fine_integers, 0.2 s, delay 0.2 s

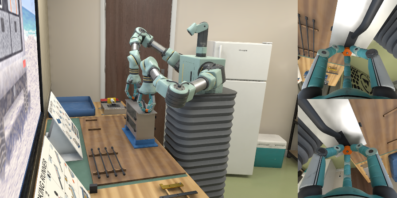R 410 -141 231, -1 0 -100, 52 -86 0, 19, tips 0 -18 146, 15 8 146, -15 8 146. L 405 152 230, 0 0 -100, -63 -78 0, 18, tips 0 16 147, 15 -9 147, -16 -9 146. Base. Camera 814 1435 611, -30 -93 -23, -95 30 4
40956,-14080,23056,-30240,-8426,74,1901,0,-1804,14590,1534,820,14643,-1502,815,14634,40508,15226,23030,29595,-10406,-21,1847,0,1605,14677,1476,-863,14656,-1598,-945,14639,0,0,0

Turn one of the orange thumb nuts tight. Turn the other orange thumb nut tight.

40951,-14114,23140,-30259,-8357,67,2405,0,-2121,14625,1828,1011,14665,-1809,998,14661,40506,15227,23125,29582,-10459,-39,2353,0,1954,14707,1765,-1026,14683,-1914,-1101,14679,4,3,6
